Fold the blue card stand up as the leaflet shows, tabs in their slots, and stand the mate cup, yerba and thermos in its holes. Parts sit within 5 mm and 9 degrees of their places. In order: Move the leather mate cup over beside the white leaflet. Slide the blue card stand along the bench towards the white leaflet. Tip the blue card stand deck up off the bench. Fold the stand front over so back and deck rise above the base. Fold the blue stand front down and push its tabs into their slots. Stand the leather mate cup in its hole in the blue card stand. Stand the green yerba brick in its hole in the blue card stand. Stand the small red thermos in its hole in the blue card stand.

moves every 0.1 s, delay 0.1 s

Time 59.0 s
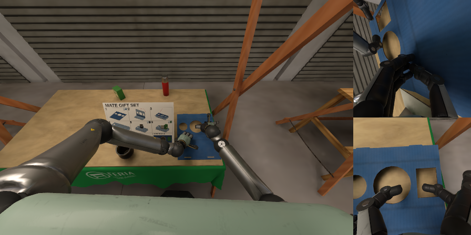C552 R552680370502574567600495501039t500471629i523602629m500528631r477602630e589634250 L523687350535566567470575441000t500502643i523497646m500489649r477497646e428599310 E502552

R500500500
R500496498
R500492493i500500501
R500487490 Li500501500
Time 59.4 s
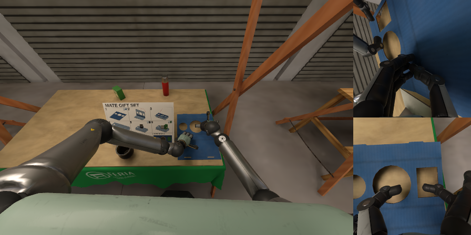C552 R552680370502579561600496502040t500470629i523602629m500528630r477602629e587634252 L523687350535566567470575441000t500502642i523497646m500489649r477497646e428599309 E502552

R499485488
R499486489
R500491493
Lt500505501
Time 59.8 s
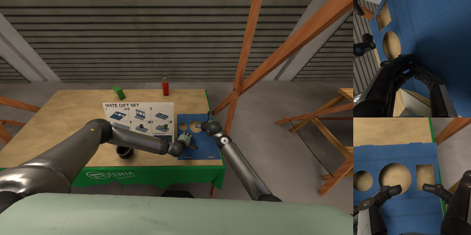C552 R552674366502579562600496502040t500470629i523603629m500528630r477602629e588634248 L523687350535566567470575441000t500502642i523498646m500490649r477497646e428599310 E502552

hold
R500500501 Lm500505498
hold
hold
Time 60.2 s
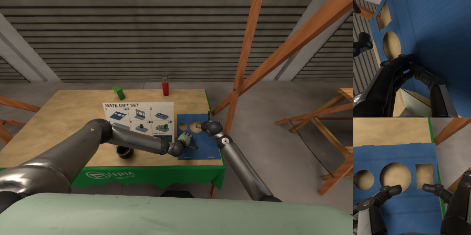C552 R552674365502579561600496502040t500470629i523602629m500528630r477602629e588634248 L523687350535566567470575441000t500502642i523498646m500490649r477498646e428599310 E502552

hold
R501501501
Lt500505500
hold
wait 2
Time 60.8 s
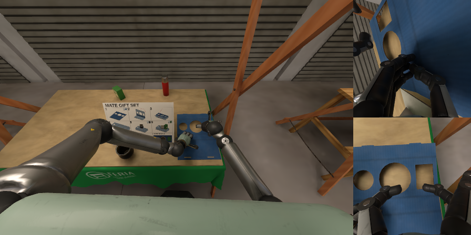C552 R552674365502579561600496502040t500470629i523602629m500528630r477602629e588634248 L523687350535566567470575441000t500502641i523498646m500490649r477498646e428599310 E502552

R500502502497501500500t500504499m500497500
R500503503495501499500t500502499m500498499 Lm500504498
R501505506492500499500t500504499i500498502m500495499r500496504
R502507508488501500500t500502500i500500499m500498500r500501500 Lt500506501
R501510509485501500500t500501500i500500499m500498500r500499500
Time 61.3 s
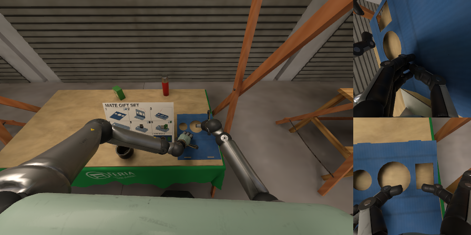C552 R552675366503583556600495502036t500472629i523602630m500526630r477602630e583635251 L523687350535566567470575441000t500502641i523498646m500490648r477498646e428599310 E502552

R501511510484501500500m500500501r500502498
R501511510484502499500m500499500r500501499
R501510510484502499500i500502498m500500501
R501508509485501500500r500504496 Lm500504499
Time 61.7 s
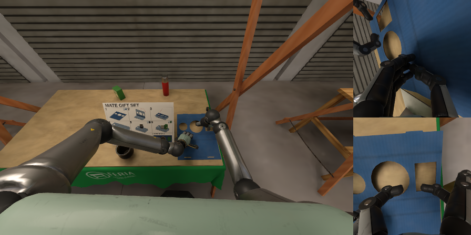C552 R553680370505594535600495501033t500473629i523598633m500524630r477600632e571634263 L523687350535566567470575441000t500503641i523498646m500490648r477498646e428599309 E502552

R501507508487501500500i500502498
R501506505491501500500
R501505503495500500500i500502498
R500507502497500500500i500503497
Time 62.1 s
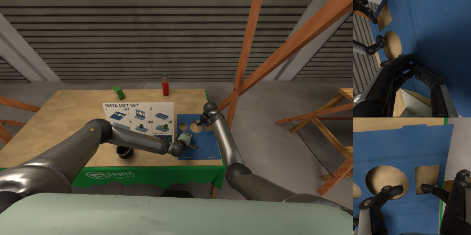C552 R553684373505598517600495500033t500473629i523596635m500524631r477600631e565629275 L523687350535566567470575441000t500503641i523498646m500490648r477498646e428599309 E502552

R500511501
R500514501
R501515500i500505496
R501514500
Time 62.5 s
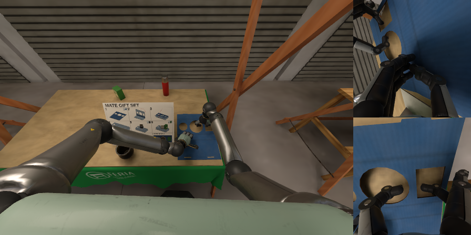C552 R553688373505599514600495501033t500473629i523595636m500524631r477600631e565627277 L523687350535566567470575441000t500503641i523498646m500490648r477498646e428599309 E502552

R500512500
R500507500i500504496
Rt500500502i500504496
hold
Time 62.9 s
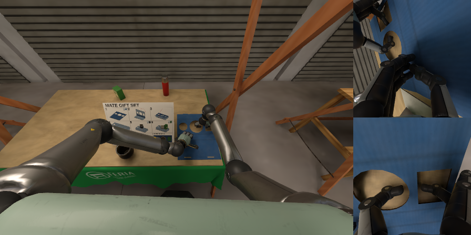C552 R553692374505599514600495501033t500474627i523599632m500524631r477600631e565627278 L524687350535566567470575441000t500503641i523498646m500490648r477498646e428599310 E502552

Rm500498500r500503498
Rt500504502m500495500
R501505499500500499500
Rm500495500
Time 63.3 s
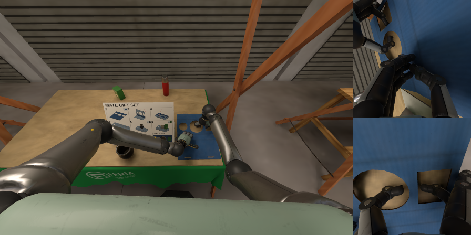C552 R553692374505599514600495501030t500475627i523599633m500523631r477601630e565627278 L524687351535566567470575441000t500503641i523498646m500490648r477498646e429599310 E502552

Rm500495500
Rt500502501m500495500
Rt500502501m500495500
Rt500503501m500500499
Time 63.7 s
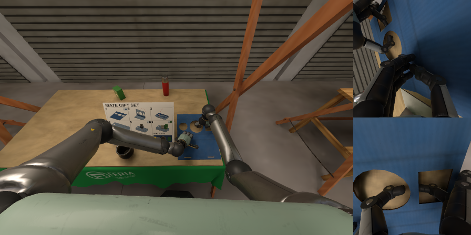C552 R553692374505599515600495501022t500478628i523599632m500517631r477603629e565627278 L524687351535566567471575441000t500503641i523498646m500490648r477498646e429599310 E502552

Rt500503502m500501500
Rt500504501
R502505499
Rt500503501
Rt500503501
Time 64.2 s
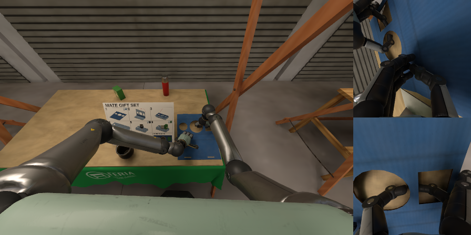C552 R553692374505599515600495501018t500482627i523599632m500517630r477603629e566627278 L524687350535566567470575441000t500503641i523498646m500490648r477498646e429599310 E502552

hold
Rt500503501
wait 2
Rt500502502
hold
Rt500502502
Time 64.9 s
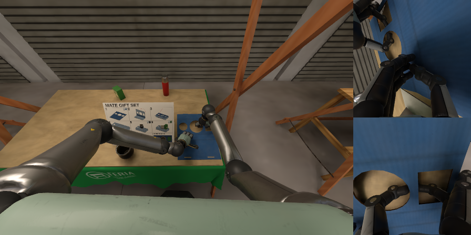C552 R553692374505599515600494501013t500486627i523599632m500517630r477603629e566627278 L524687350535566567470575441000t500503641i523498646m500490648r477498646e429599310 E502552

hold
Rt500502501
hold
Rt500497501m500499500
Rt500499500i500502498m500496498r500497502
Ri500499501m500495498r500494505
Rt500501500i500496503r500494505
Rt500501501i500495504r500494505
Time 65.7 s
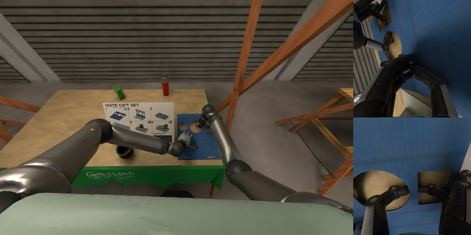C552 R553692374506599515600494501010t500487626i523598633m500515629r477599632e566627278 L524687350535566567470575441000t500503641i523498646m500490648r477498646e428599309 E502552

Ri500495504r500494505
Ri500495504r500493505
Ri500496503r500493504
Rt500503500m500495498r500495503
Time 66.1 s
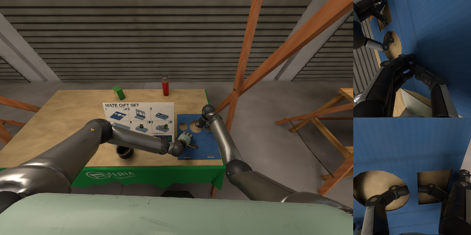C552 R553692374506599515600494501009t500487627i523595635m500514629r477592638e566627278 L523687350535566567470575441000t500503641i523498646m500490648r477498646e428599310 E502552

Rt500507497i500498502m500488493r500495503 L498514500504501499500
Rt500512494i500497502m500481488r500494504 L499514499504502499500
Rt500513493i500495503m500480487r500493504 L499514498504502499500
Rt500513494i500494504m500481487r500493504 L499514498504502499500
R501500499501500501500t500512495m500484489r500493504
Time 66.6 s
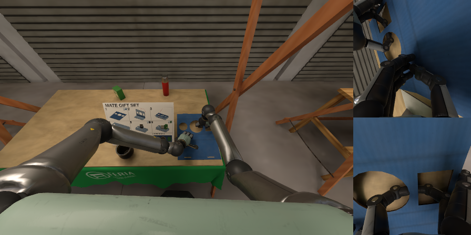C552 R553692374506599515600493501000t500491625i523596635m500507627r477592637e566627278 L524687350536566566469575442000t500503641i523498646m500490648r477498646e428599310 E502552

R501497499503500502500t500512495m500485490
R501495498504500502500t500513494m500484489
R501494498506500502500i500493505m500483488r500493504
R501494498508500502500t500514492m500482487
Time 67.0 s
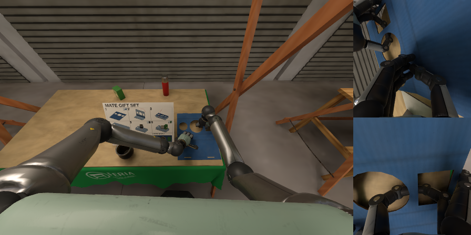C552 R553691373507598518600493500000t500493627i523595635m500505628r477591638e567628275 L524687350536566565468575442000t500503641i523498646m500490648r477498646e428598309 E502552

R500493497510500502500r500493504
R500492497513499502500t500514491m500481486e515509477
R500492496515499502500i500493504
R500492495516500502500t500514490
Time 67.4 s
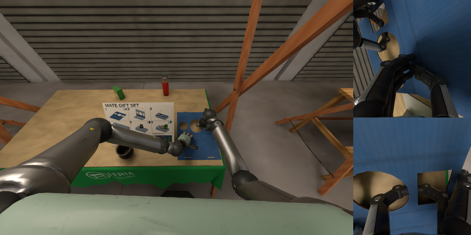C552 R553688373507594533600493500000t500494628i523594636m500505629r477590638e572632267 L524687350536566565468575442000t500503641i523498646m500490648r477498646e428598310 E502552

R500491494517500502500t500515490i500493504
R499491493518499502500i500493504
R499492492518499502500i500493504
R499492489518499502500m500480485
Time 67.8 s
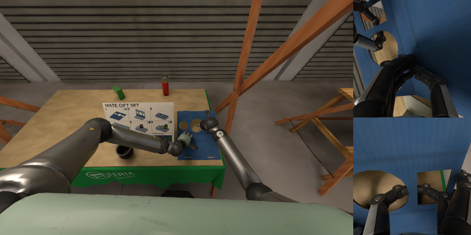C552 R554684372506583556600494498000t500494628i523592637m500505629r477589638e584633256 L524687350536566565468575442000t500503641i523498646m500490648r477498646e428598310 E502552

R498492487519499502500i500493504m500480484e527496476 Lt500502501i500504500m500510498r500505500
R498493486519499502500i500494504e523496478 Lm500511497r500505499
R498494485517499501500 L498513499504500498500t500501501
R498496485515499501500i500494504
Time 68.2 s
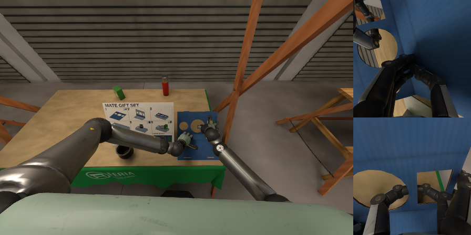C552 R554680369505565576600496496000t500494629i523591637m500505630r477589638e594632247 L524687350536566566468575442000t500503642i523500646m500491649r477498647e428598310 E502552

R497497487512498501500m500479484 Lm500510496
R497499490508498501500m500479483 L498513500m500511496
R498501493i500495503m500480483r500496503 Lt500500501
Rt500507493i500497502m500489489r500499501 Lt500501501m500510496
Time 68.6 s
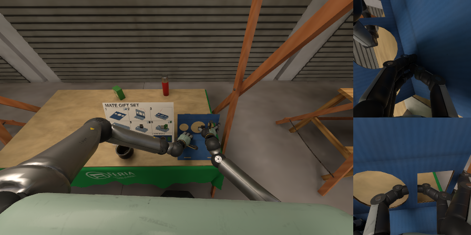C552 R554677365506550586600497495000t500494630i523593636m500505630r477589639e596632241 L524687349537566566468575443000t500502642i523502646m500491649r477497647e428598310 E502552

R497503498496498501500t500490498i500502499m500507497r500504497 Lt500500501m500511496
R497505502491499501500t500480500i500507495m500521500r500510493
R497506505487499500500t500478501m500522501r500509494
R500506509483499500500t500480502m500521501r500508494 Lm500513496
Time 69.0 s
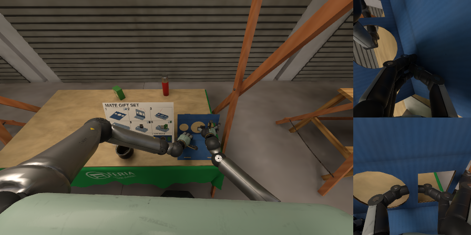C552 R553679366505556582600497496016t500483629i523598632m500517631r477596635e595632244 L523687349537566566468575443000t500501643i523502646m500490650r477498647e428598310 E502552

R501506512482499500500t500489501i500504497r500505496 Lt500505502i500494501m500506497r500497500
R501507511483500500500t500495501m500503500e486501521 Lr500495501
R500507508485500500500t500499500m500499500e484501518
R500505505490500500500t500501499m500497500
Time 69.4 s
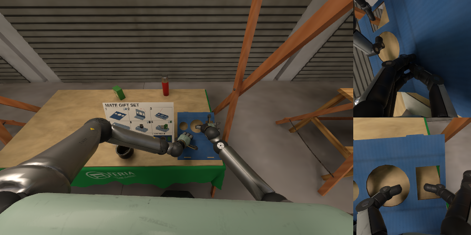C552 R553682370505573568600496498044t500470630i523603629m500531631r477602629e592632251 L524687349537566566468575442000t500502644i523498646m500490650r477499646e428598310 E502552

R500503502494500500500t500501499
R500500499496500500500 Lt500504501m500507497
R500494497
R499487491
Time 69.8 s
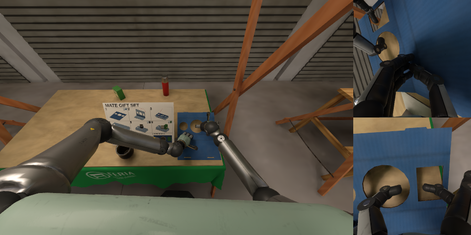C552 R553684371505580560600495498040t500470629i523603629m500528631r477603629e587633254 L524687349537566566468575442000t500502644i523496647m500489650r477496647e428598310 E502552

R499482486 Lm500506497
R499480485 Lt500505501
R500481486
R500489491
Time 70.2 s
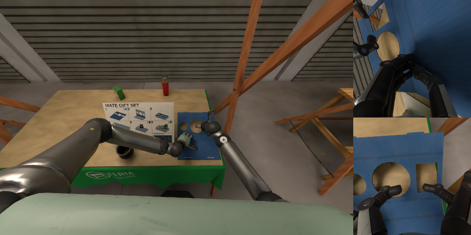C552 R553675365505580559600496498040t500470629i523603629m500528631r477603629e589634249 L524687349537566566468575442000t500502643i523496647m500489649r477496647e428598310 E502552

Lt500505501i500501500
hold
hold
Lt500505501
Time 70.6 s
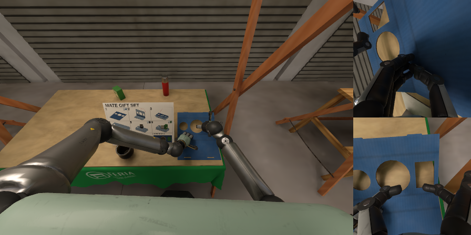C552 R553673363505580559600496498040t500470629i523603629m500528631r477603629e589634248 L524687349537566565468575442000t500502643i523496647m500489649r477496647e428598310 E502552

Lm500506498
Lm500505498
hold
hold
hold
Lt500506501
hold
Lr500501500
Lt500505501
Li500500499
hold
hold
Lt500505501
hold
hold
Li500501500
hold
Lt500505501
hold
Lt500506501m500504498
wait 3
Rt500499501i500499501m500501501r500499501
Rt500492509i500493505m500509508r500494505
Rt500476517i500484512m500525516r500486511
Rt500464516i500478515m500537515r500477515 Lt500505500
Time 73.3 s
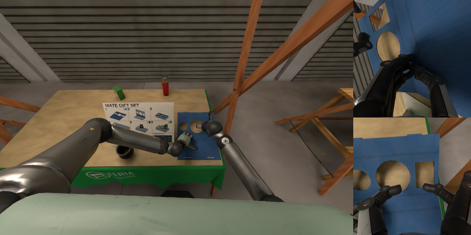C552 R553673363505580559600496498049t500466634i523599632m500533636r477600632e589634248 L524687350537566565468575442000t500502642i523498646m500489649r477497647e428598310 E502552

Rt500467509i500478513m500532508r500480512
Ri500484508r500485508 Lt500506501
Rt500486498m500510499r500491503 L498513500
Rt500492498
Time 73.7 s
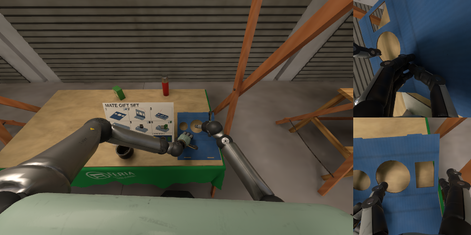C552 R553673363505580559600496498119t500432647i523577646m500569647r477579645e589634248 L524687350537566566468575442000t500501641i523498646m500489649r477497647e428598310 E502552

hold
R500499501500499499500t500503499i500497500m500497500r500497500 L498511500
R500498503499496498500t500508500i500493500m500493500r500494500 L498506500
R500495505497491497500t500511500i500491500m500490500r500491500 L498499499e503495504
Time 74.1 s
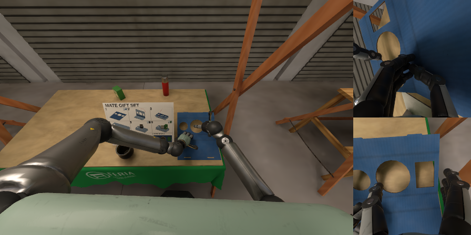C552 R553673363505580559600495499126t500426645i523573647m500573647r477573646e589634249 L524687350537566565468575442000t500502641i523498646m500489649r477497647e428598310 E502552

R501491507495486496500t500510500i500490500m500489500r500490500 L497490499505502498500
R502488509494482494500t500508500i500490500m500489500r500490500e471504514 L498483497505504497500
R501486510493479492500t500507500i500489500m500489500r500490500 L500481494504507496500t500495497i500503498m500506497r500504498
R502485511492477492500t500505500i500489500m500489500r500489500 L502484488504511496500t500485491i500508496m500511495r500509495
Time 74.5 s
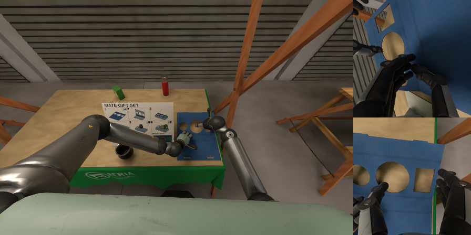C552 R553670366499584554598489519104t500438646i523561647m500560647r477561647e580635250 L523683348540563567468578446000t500507642i523498646m500491648r477497646e426594311 E502552

R502486512492476492500t500505500i500489500m500491500r500489500 L502488484505514495500t500479487i500511494m500514493r500512493e484498496
R502487513492476492500t500506499i500496500m500496500r500495500 L503491479506517494500t500486492i500507497m500511495r500507497e478508488
R501488513492476491500t500507499i500496500m500497500r500495500 L504494470507521493500t500495497i500500501m500509497r500499501e476513484
R500491512491476491500t500504500i500500499m500500499r500499500 L506495464507523493500t500502501i500494504m500506498r500493504e477514482
